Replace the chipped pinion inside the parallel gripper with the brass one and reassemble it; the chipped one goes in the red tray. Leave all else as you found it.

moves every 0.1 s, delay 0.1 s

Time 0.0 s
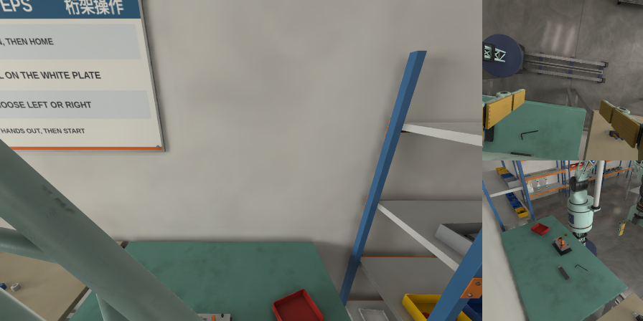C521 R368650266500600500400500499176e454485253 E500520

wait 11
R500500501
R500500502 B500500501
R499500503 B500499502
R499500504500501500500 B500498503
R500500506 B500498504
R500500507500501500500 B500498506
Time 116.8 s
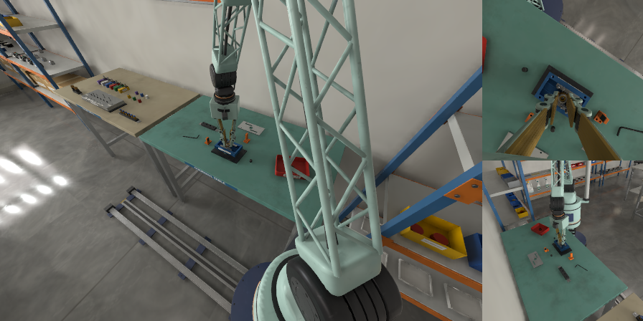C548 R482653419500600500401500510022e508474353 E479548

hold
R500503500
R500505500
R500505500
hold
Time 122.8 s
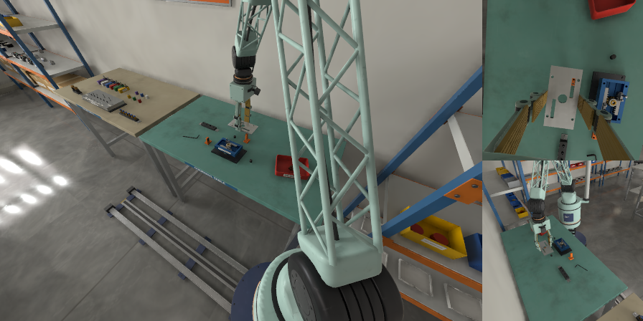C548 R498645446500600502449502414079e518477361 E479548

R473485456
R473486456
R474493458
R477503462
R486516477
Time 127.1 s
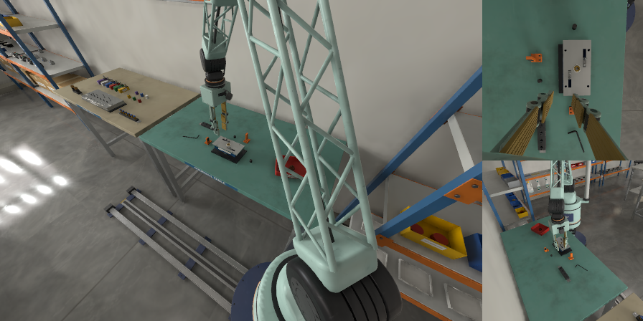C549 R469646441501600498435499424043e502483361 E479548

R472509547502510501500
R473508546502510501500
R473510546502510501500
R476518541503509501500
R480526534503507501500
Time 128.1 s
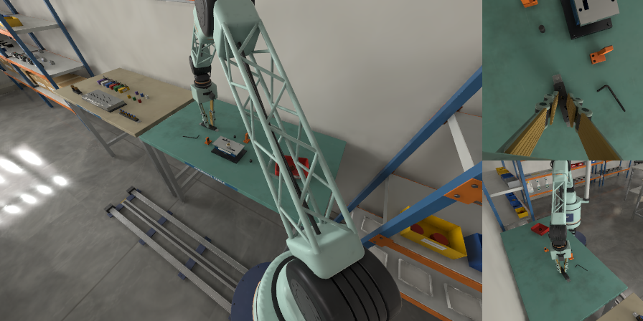C548 R448663474501600499418500442023e489514384 E479548

hold
hold
R500500500500500500484
R500500500
hold
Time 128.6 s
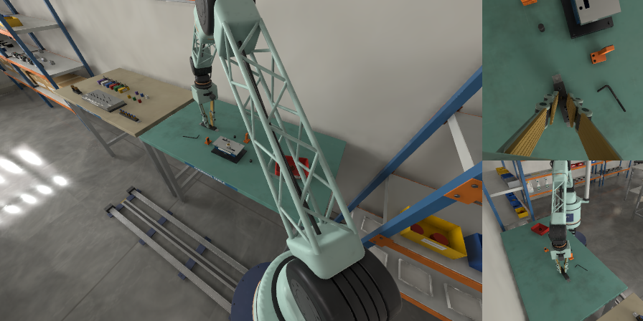C548 R448663474500600500418500442022e489514384 E479548

hold
hold
hold
R500485500500500500497
R500470499
R502457493500499500500
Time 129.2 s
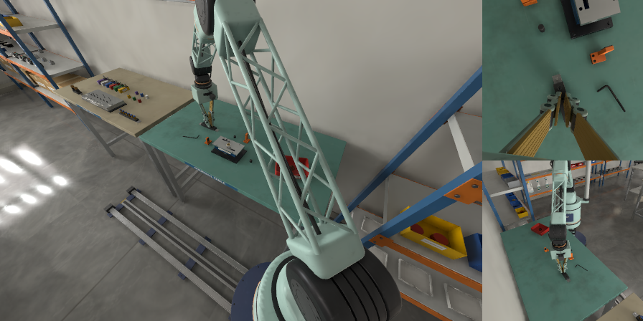C549 R448662473500600500418500442009e490513383 E479548

R505459485500497500500
R510469470500495500500
R513482458499492500500
R514490452499491499500
R514490451499491499500
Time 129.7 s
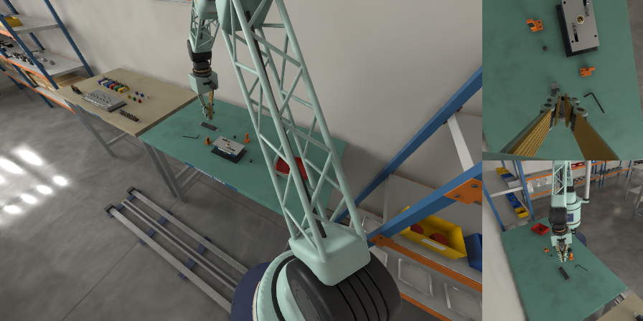C548 R452644462499600501423500436008e494495371 E479548

R514489451498491499500
R515490451498491499500
R515491451498491499500
R515492451498491499500
R515500455497492499500
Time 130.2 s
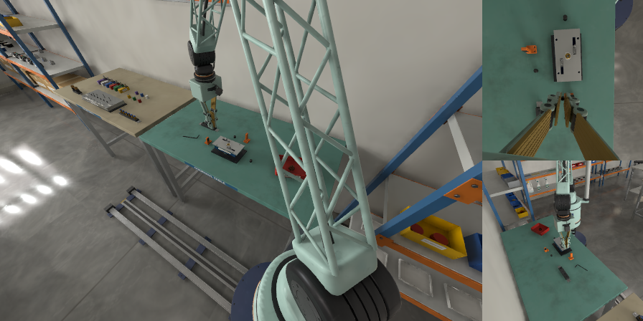C548 R461638433499600503436502423008e501474350 E479548

R513508460497493499500
R507519476497495499500
R502523491
R500518500
hold
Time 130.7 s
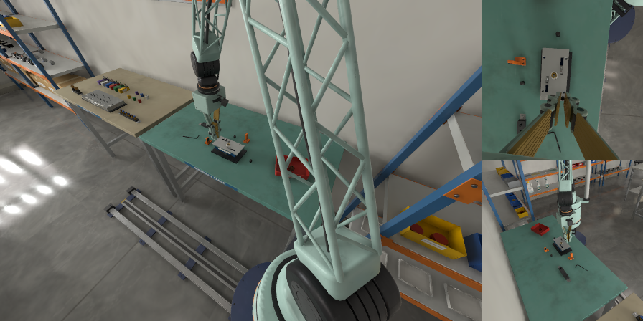C549 R466645420500600501443500418008e501473348 E479548

hold
hold
hold
R501505497
R501510495
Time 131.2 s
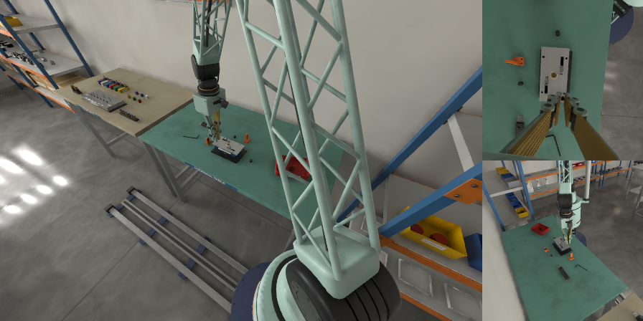C548 R466646420500600500443500418008e501474349 E479548

R501513496
R500512498
R500510500
R500508500
R500505500
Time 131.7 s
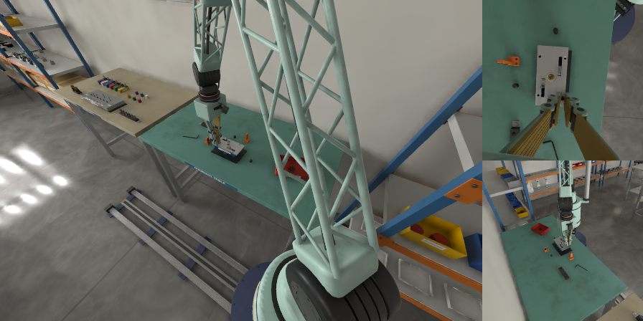C548 R466652419500600500443500418008e499476352 E479548

R500503500
hold
hold
R500500499500500500506
hold
hold
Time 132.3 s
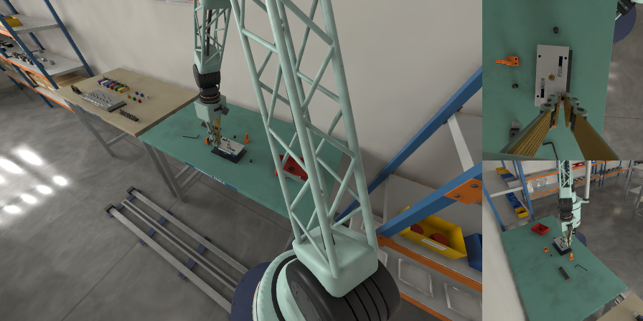C548 R466653419500600500443500418008e499476352 E479548

hold
hold
R500501501
R500502501
R499501499
R499500496
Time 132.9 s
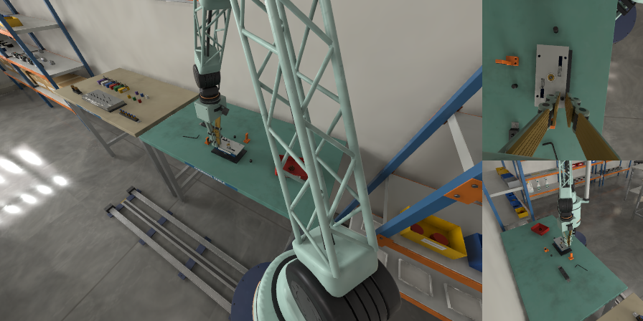C548 R466653419500600500443500418015e499477352 E479548

R502500491
R508500488
R510500494
R508500504
R495500517
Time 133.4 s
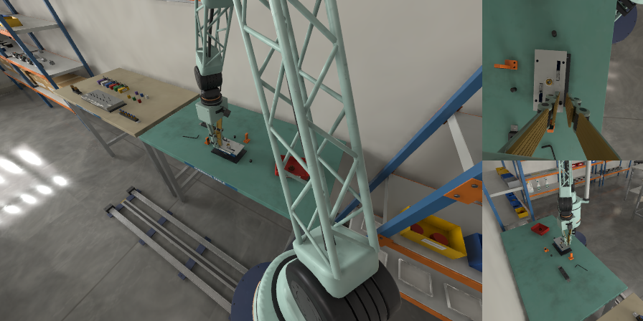C548 R469653416500600501443501418015e500475351 E479548

R484501521
R481501512
R489500498
R504500485
R517500479
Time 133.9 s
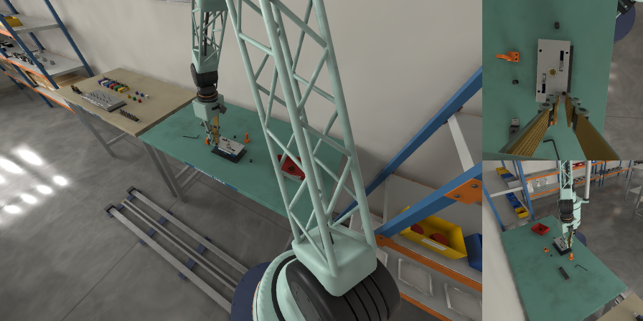C548 R463653420501600499443500418016e498477352 E479548

R519500488
R512500501
R501500511
R494500512
R491500507
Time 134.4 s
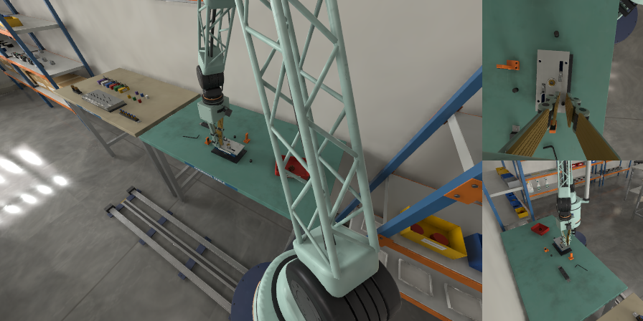C548 R469653418500600500443500418016e500477353 E479548

R493500502
R496500499
hold
hold
hold
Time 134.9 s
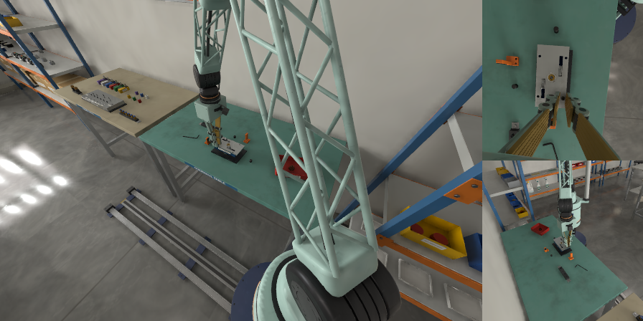C548 R466653419501600500443500418015e499477353 E479548

R499486503500500501508
R497475509500501501500
R491478523500504500500
R484494539500507499500
R481505548499509499500
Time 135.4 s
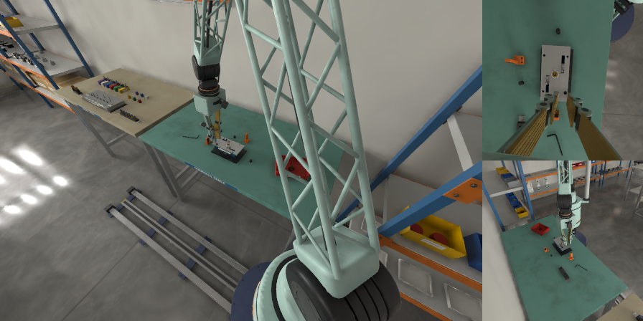C548 R463645426500600500440500420023e499477354 E479548

R481506548500509500500
R482507548501508501500
R481507548502508501500
R481508549502508501500
R481508549502508501500
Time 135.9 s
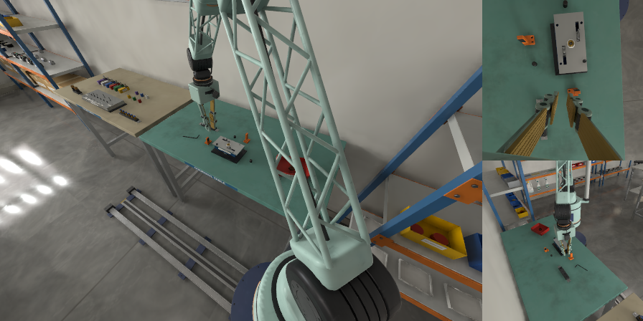C548 R453648451501600498428499430023e493494369 E479548

R482508549502508501500
R482509547503508501500
R484517542503507501500
R487526534503506501500
R493531520
